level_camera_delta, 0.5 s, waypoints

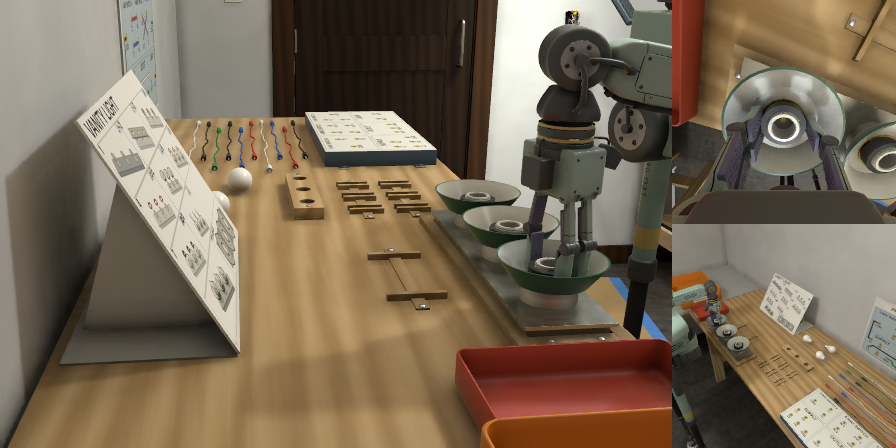R 265 330 863, 0 100 0, -45 0 89, 53. Base. Camera 1253, 0 31 95, 100 -1 0

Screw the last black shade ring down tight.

R499501499501516500494 B500500500
